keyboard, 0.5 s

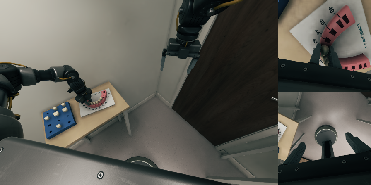R 166 278 371, 0 100 0, 98 0 -18, 110. L -390 643 428, 0 100 -1, 34 1 94, 21. Base. Camera 700, 0 77 64, 100 0 0

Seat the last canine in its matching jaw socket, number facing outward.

L> r1 z10
